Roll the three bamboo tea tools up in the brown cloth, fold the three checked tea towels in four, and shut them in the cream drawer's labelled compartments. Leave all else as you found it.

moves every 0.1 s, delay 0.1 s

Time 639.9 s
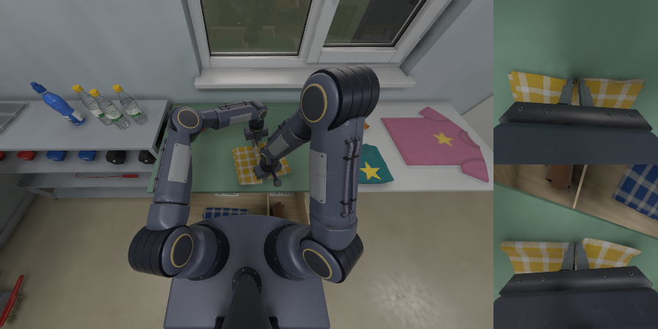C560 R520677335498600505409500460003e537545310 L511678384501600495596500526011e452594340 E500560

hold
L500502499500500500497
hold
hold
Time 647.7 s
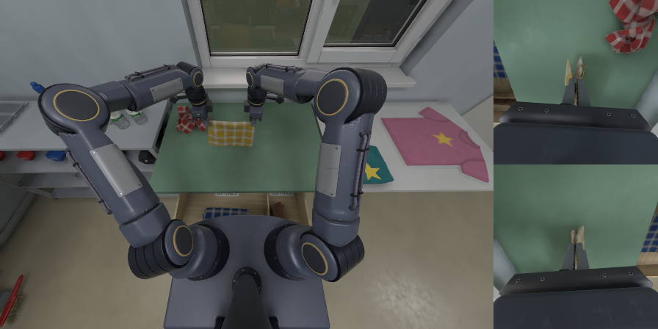C560 R506637382495600505500505400003e546549316 L456637382505600505500495600004e415558313 E500560

B478502500
B466504500
B457505500
B449505500
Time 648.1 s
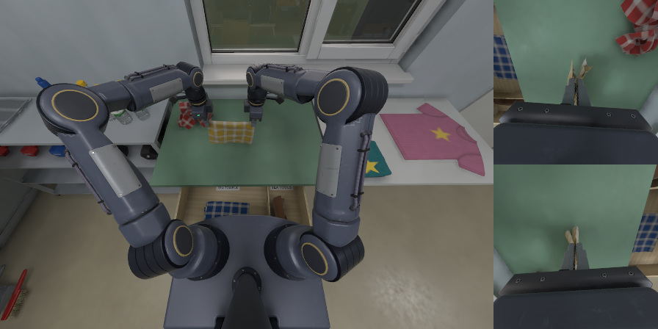C560 R506637382494600505500505400003e546549318 L456637381505600505500495600004e415558315 E500560

B441506500
B437506500
L500498498501500500500 B437506500
B436506500
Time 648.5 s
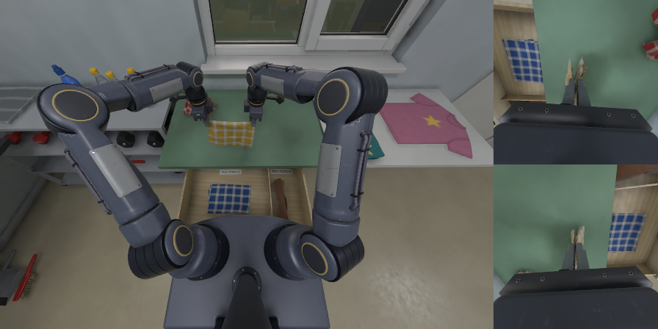C560 R506637382495600505500505400003e547549320 L456637382505600505500495600004e415558317 E500560

B439507500
B443506500
B452505500
L501500500 B462504500
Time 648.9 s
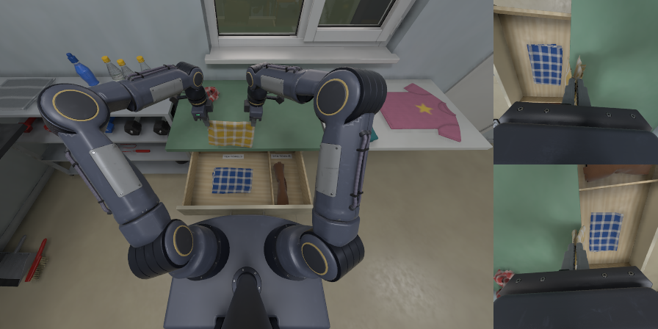C560 R506637383495600505500505400003e547549320 L456637383505600506500494600004e415558317 E500560

B473503500
B484501501
hold
hold
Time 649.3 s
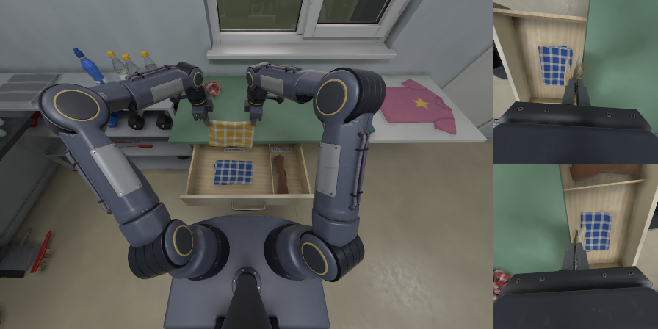C560 R506637383495600505500505400003e546550317 L456637383505600505500495600004e415558315 E500560

hold
hold
hold
hold
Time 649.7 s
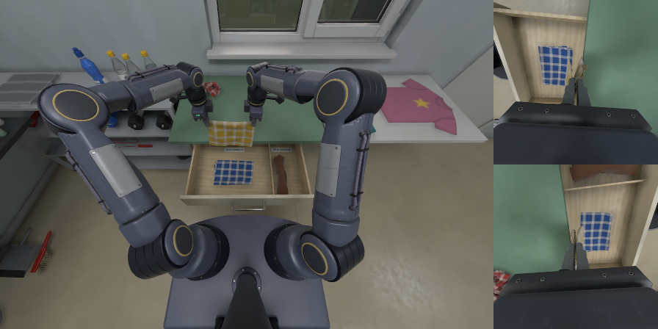C560 R506637382495600505500505400003e546549316 L456637382505600505500495600004e415558313 E500560

hold
hold
hold
hold
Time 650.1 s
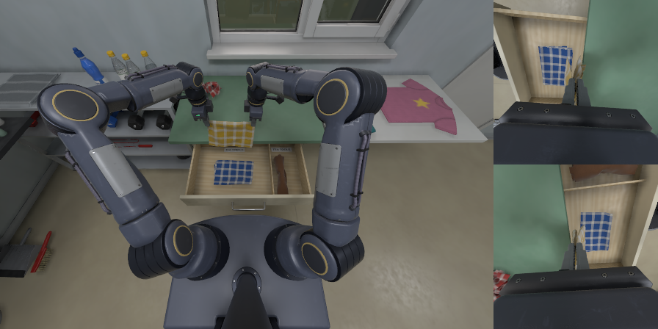C560 R506637382495600505500505400003e546549316 L456637382505600505500495600004e415558313 E500560

hold
hold
hold
hold
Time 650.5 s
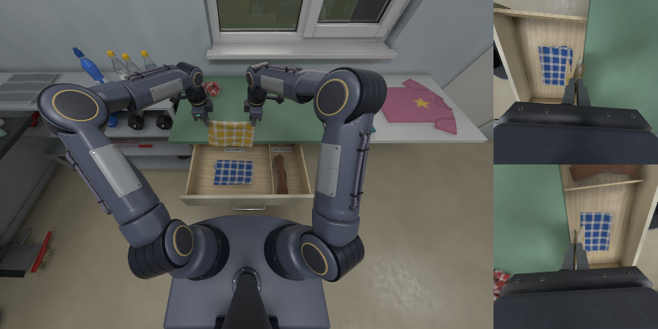C560 R506637382495600505500505400003e546549316 L456637382505600505500495600004e415558313 E500560

hold
hold
hold
hold
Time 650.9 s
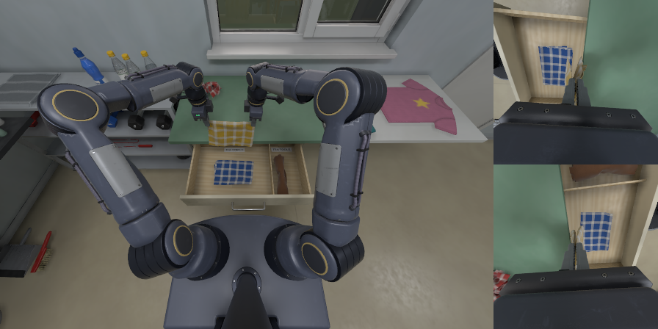C560 R506637382495600505500505400003e546549316 L456637382505600505500495600004e415558313 E500560

hold
hold
hold
R501504499 L500504499
R501510499 L500509499
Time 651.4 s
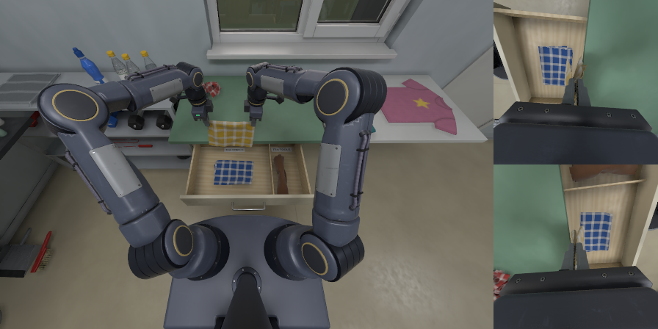C560 R506637383494600505500505400003e546549316 L456637382505600505500495600004e415558313 E500560

R500515500499500500500 L501515500499500500500
R500518500 L501518500
R501521500499500500500 L501521501499500500500
R501524500499500500500 L500523500
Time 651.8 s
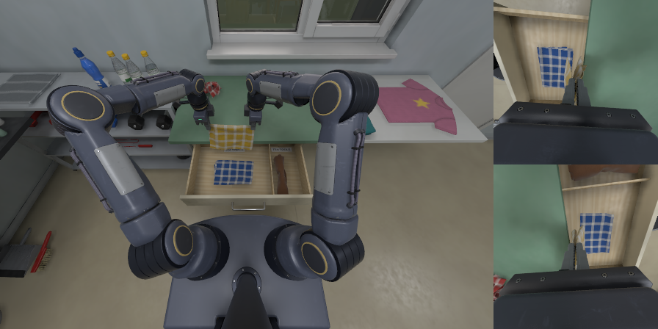C560 R506644383495600504500504400003e545552318 L456644382505600504500496600004e415560315 E500560

R500526500 L500525500499499500500
R500527500499500500500 L500527500498499500500
R501526500 L500527501
R501527500499499500500 L500527501499500500500
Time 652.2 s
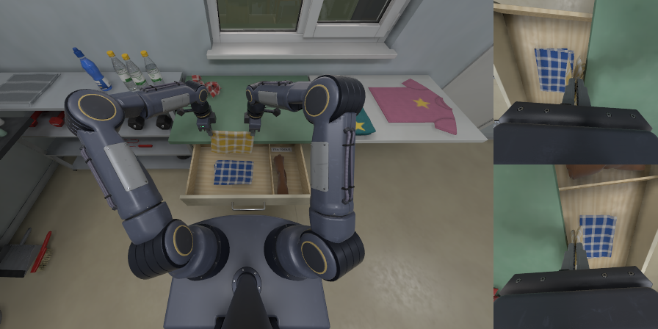C560 R506656383495600502500502400003e544557323 L456656383505600502500498600004e415566320 E500560

R501526500499499500500 L500525500
R501524500499500500500 L500524500499500500500
R501522500 L500522500
R500520500 L501520500
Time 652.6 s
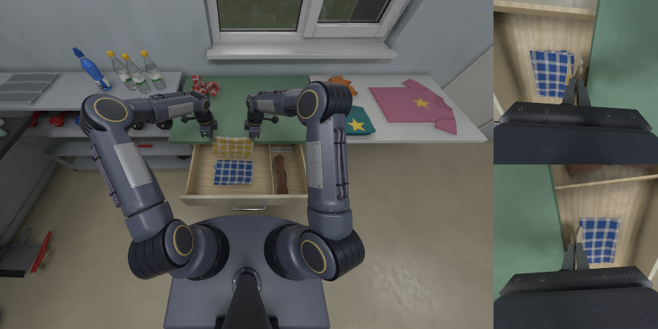C560 R506667384495600500500500400003e543563327 L456667384505600500500500600004e416572324 E500560

R500516499 L501516499
R501515499 L500515498e498512505
R501513499 L500514498
R500513498 L500513498
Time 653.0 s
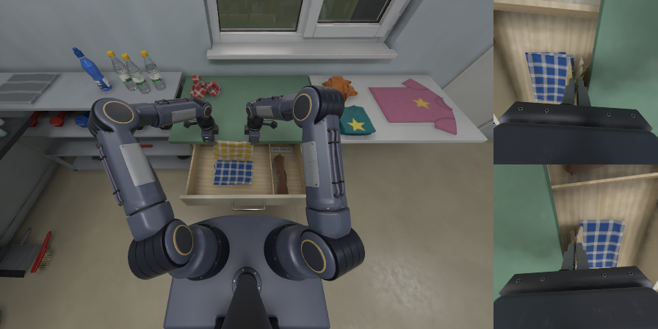C560 R506675384495600500500500400003e541567330 L456675383505600500500500600004e416576326 E500560

R501511498 L501510498
R501509498 L501509497
R501508496 L501507496
R500506492 L500505494
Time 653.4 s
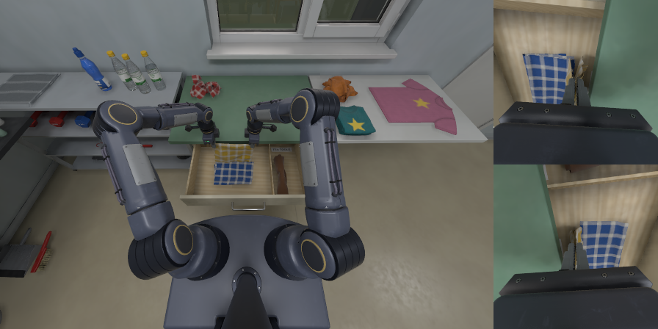C560 R506680383495600501500501400003e541570331 L456680383505600500500500600004e416579327 E500560

R500504489 L500504490
R500503487 L500503486
R501503485 L500503485
R500504485 L500504485
